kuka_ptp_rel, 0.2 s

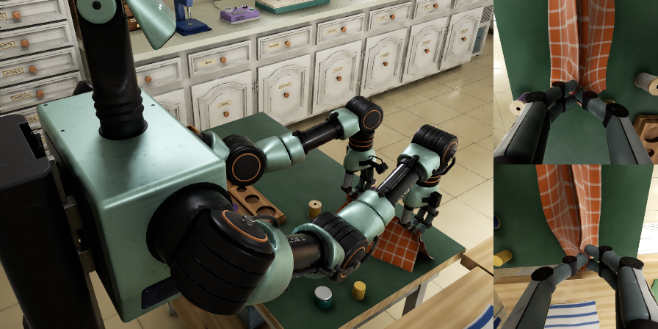R joints 51 -13 59 -7 -109 10, 638 -114 92, 0 3 -100, 100 -4 0, 0, tips 0 8 141, 12 20 145, -12 21 145. L joints 53 -17 50 -7 -104 11, 643 66 77, 0 -6 -100, -100 2 0, 0, tips 0 7 146, 12 -5 147, -12 -4 147. Torso joints 694. Base. Camera -110 -588 827, 44 70 -56, 84 -55 -2

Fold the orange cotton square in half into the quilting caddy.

R: PTP_REL {A1 0.28, A2 0.18, A3 1.07, A4 0.77, A5 -1.32, A6 -0.26}
L: PTP_REL {A1 0.68, A2 0.14, A3 0.87, A4 0.20, A5 -1.49, A6 0.12}
